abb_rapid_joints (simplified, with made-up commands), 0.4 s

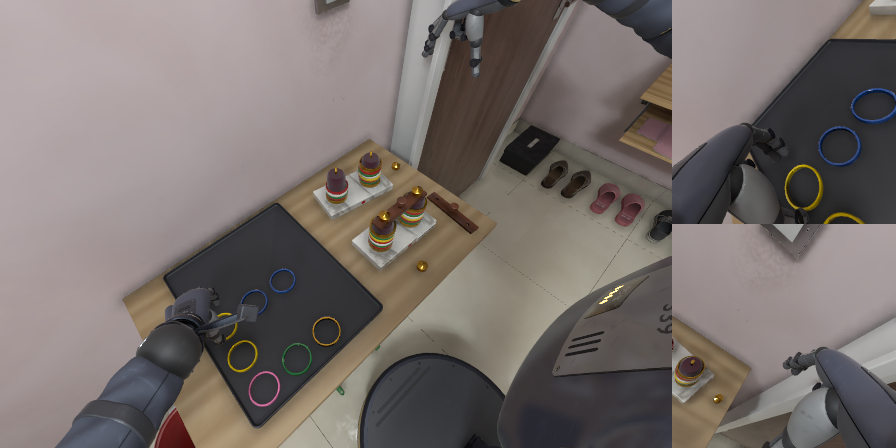R joints 61 69 -43 110 -114 81 -147, 540 -360 324, 0 0 -100, 100 0 0, 96, tips 15 -12 123, 24 105 124, 6 106 125, -10 40 66, -22 39 60. L joints 72 65 -106 105 36 -33 57, 519 294 51, 2 0 -100, -97 26 -2, 64, tips 15 -7 124, 23 -86 126, 7 -86 126, -10 -40 66, -21 -39 60. Torso joints 752. Base. Camera 209 222 645, 45 -35 -82, -65 -76 -3
T_ROB_R: MoveAbsJ [61.2,69.1,-42.7,109.9,-113.9,81.5,-146.5], v10, fine, tool0;
T_ROB_R: g_MoveTo 96.0;
T_ROB_R: Set_thumb [15.0,-12.3,123.0];
T_ROB_R: Set_index [23.7,105.4,124.3];
T_ROB_R: Set_middle [6.1,106.3,125.3];
T_ROB_R: Set_ring [-10.2,40.4,65.9];
T_ROB_R: Set_little [-21.6,39.0,59.7];
T_ROB_L: MoveAbsJ [72.3,64.9,-106.4,105.2,36.3,-32.8,56.8], v10, fine, tool0;
T_ROB_L: g_MoveTo 64.2;
T_ROB_L: Set_thumb [14.8,-7.0,124.3];
T_ROB_L: Set_index [23.3,-86.4,125.6];
T_ROB_L: Set_middle [6.5,-86.1,125.7];
T_ROB_L: Set_ring [-9.7,-40.0,66.1];
T_ROB_L: Set_little [-21.4,-39.3,59.5];
Set_torso [752.2];
Set_base [0.0,0.0,0.0];

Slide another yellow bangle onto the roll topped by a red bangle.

T_ROB_R: MoveAbsJ [61.3,69.1,-42.7,110.0,-113.8,81.6,-146.5], v10, fine, tool0;
T_ROB_R: Set_thumb [14.9,-12.0,123.1];
T_ROB_R: Set_index [23.8,105.4,124.3];
T_ROB_R: Set_middle [5.4,106.3,125.3];
T_ROB_R: Set_ring [-10.2,40.4,66.2];
T_ROB_R: Set_little [-21.1,39.2,59.5];
T_ROB_L: MoveAbsJ [69.8,62.6,-107.6,101.9,31.6,-30.4,61.0], v80, fine, tool0;
T_ROB_L: Set_thumb [14.7,-7.3,124.3];
T_ROB_L: Set_middle [6.5,-86.3,125.8];
T_ROB_L: Set_ring [-9.8,-40.0,65.8];
T_ROB_L: Set_little [-20.9,-38.6,59.0];
Set_torso [751.3];
